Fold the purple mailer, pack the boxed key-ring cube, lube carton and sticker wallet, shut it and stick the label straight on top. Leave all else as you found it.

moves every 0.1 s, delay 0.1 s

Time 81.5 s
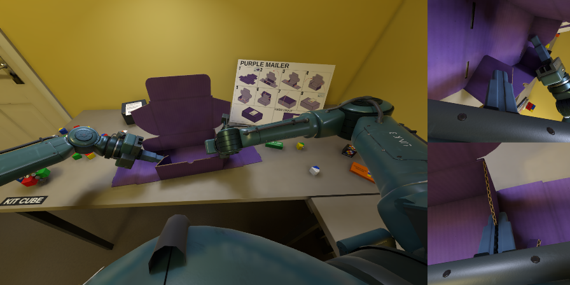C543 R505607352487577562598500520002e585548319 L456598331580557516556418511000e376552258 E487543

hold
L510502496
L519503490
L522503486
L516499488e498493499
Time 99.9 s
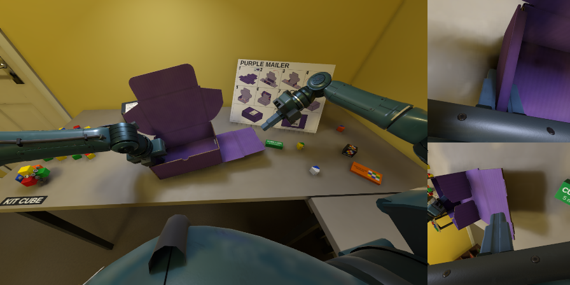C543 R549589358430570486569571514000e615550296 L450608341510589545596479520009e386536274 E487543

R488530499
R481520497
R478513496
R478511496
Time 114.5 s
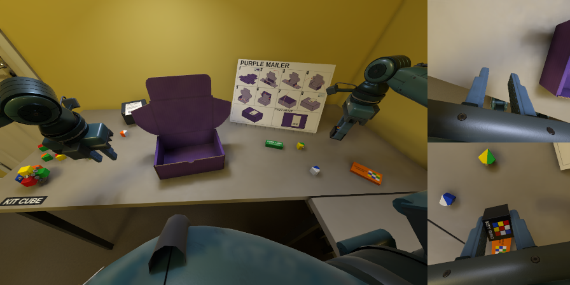C543 R606585348501600500547499588033e627540277 L422582319495596526598500519030e373524250 E487543

R442501497500490500500e493499518
R442501496500489500500e491498520
R442500496500489500500e488498523
R442500497500489501500e485501527
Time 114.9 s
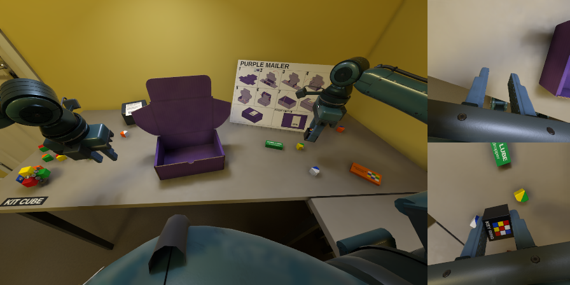C543 R582586346501600500533499594033e623541285 L422583319495596526598500519030e373524250 E487543

R442500497500490501500e483500530
R442500496500490500500
R442499496500489500500
R442500497500489500500
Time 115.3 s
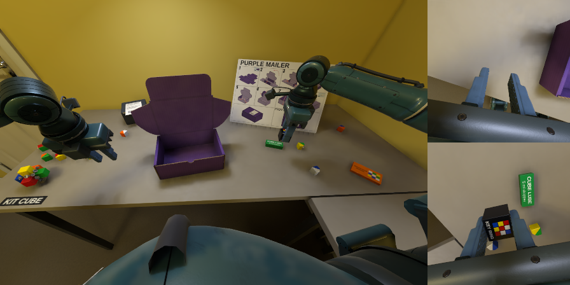C543 R558586344501600500518500598033e614540298 L422582319495596526598500519030e373524250 E487543

R442500497500490500500
R442500496500490500500
R442500496500489501500e462497530
R442500497500489501500
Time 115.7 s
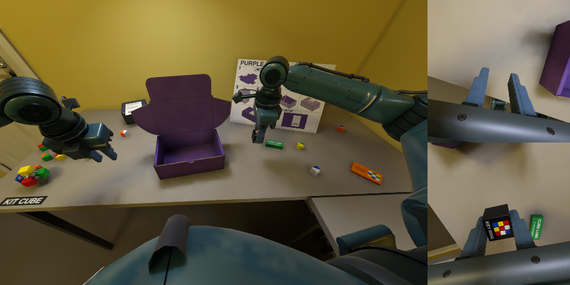C543 R533586343501600500503500600033e599541311 L422582319495596526598500519030e373524250 E487543

R442499497500489501500
R442500496500490500500
R443501496500490500500
R447507497500490500500
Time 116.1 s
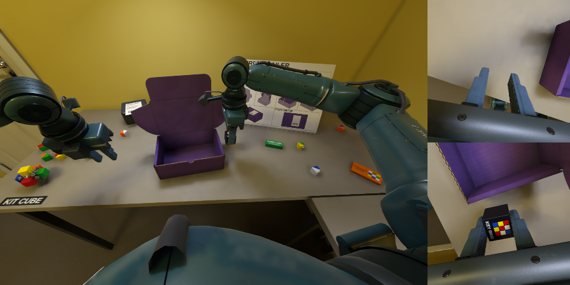C543 R509586341501600500488500599033e580540321 L422582319495596526598500519030e374524250 E487543

R455512497500491500500e461503510
R473510498e477500505
Re494500501
R499500500
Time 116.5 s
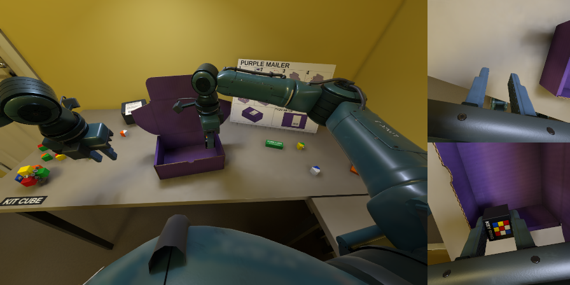C543 R497589341501600500480501598033e569541323 L422582319495596526598500519030e374524250 E487543

R501500500500500501500
R500500500
R501503500
R501518500
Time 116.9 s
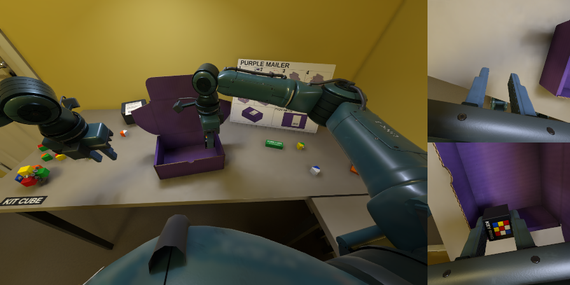C543 R497589341500600500480500598033e569541323 L422582319495596526598500519030e373524250 E487543

R501535501
R501542501
R502540501
R501531500
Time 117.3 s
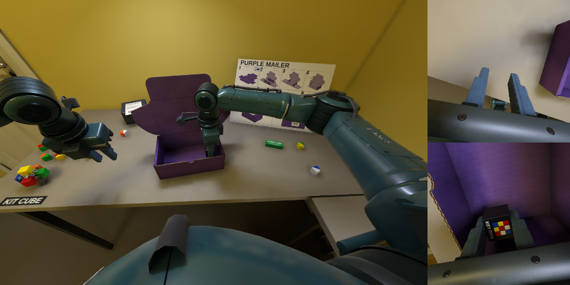C543 R498605341500600499480501598033e570549323 L422582319495596526598500519030e373524250 E487543

R500521500
R500510500
hold
hold
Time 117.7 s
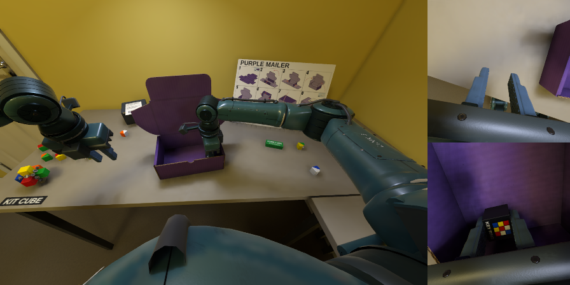C543 R498610341500600500481500598033e570552322 L422582319495596526598500519030e373524250 E487543

R500500500
hold
hold
hold
R500500500500500500519
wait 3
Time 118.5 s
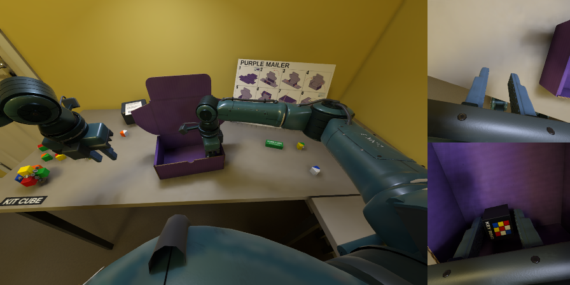C543 R498610341500600500481500598052e570552322 L422582319495596526598500519030e373524250 E487543

hold
hold
R500480500500500500496
R500460500
R500449500
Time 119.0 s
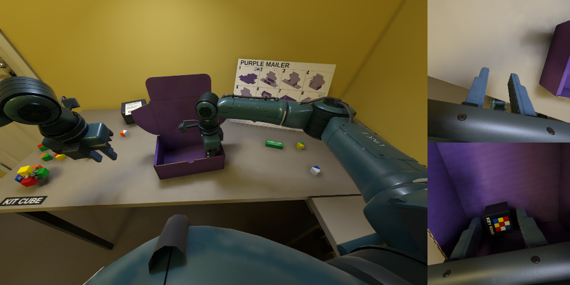C543 R497599341500600500480500598048e570548323 L422582319495596526598500519030e373524250 E487543

R503452500
R517463503500504500500
R534478507500509500500
R547491512500512500500e540494489
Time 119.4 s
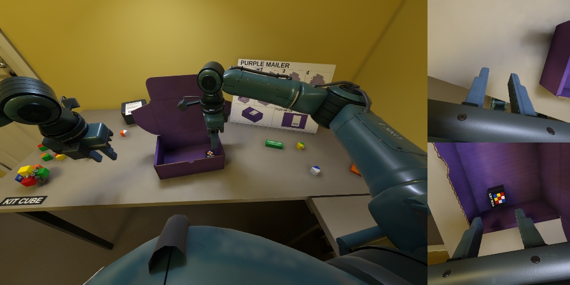C543 R504587342500600500486500599048e575542322 L422582319495596526598500519030e374524250 E487543

R552497516500513500500e539496487
R552500519500513500500e538497485
R552501521500513500500e534500484
R552500521500513500500
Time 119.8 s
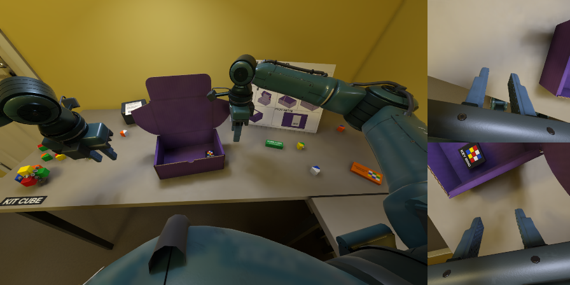C543 R526586350500600500505500600048e591541316 L422582319495596526598500519030e373524250 E487543

R553501519500513499500
R553501516500513499500
R554501513500513500500
R554502512500513500500
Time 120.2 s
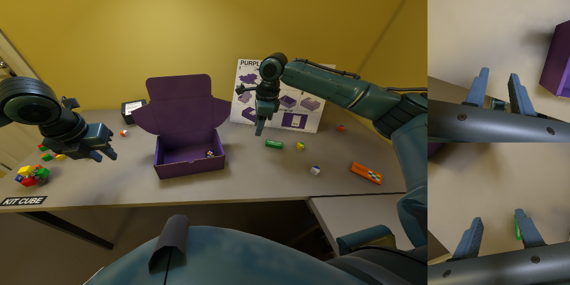C543 R548586357500600500523500597048e603542308 L422582319495596526598500519030e373524250 E487543

R552506511500513500500
R540519508500510500500
R528531505500507500500e512506488
R514524503
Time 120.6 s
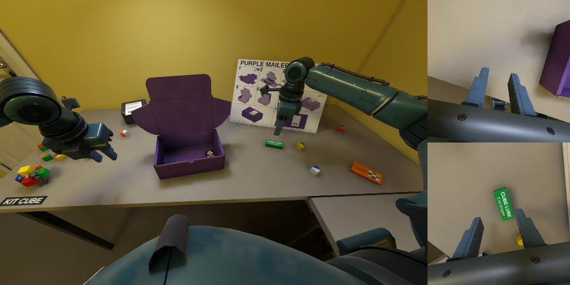C543 R565594360500600500538500593048e611544301 L422582319495596526598500519030e373524250 E487543

R505509502
hold
hold
R500515500500496500500
R501528500500492500500
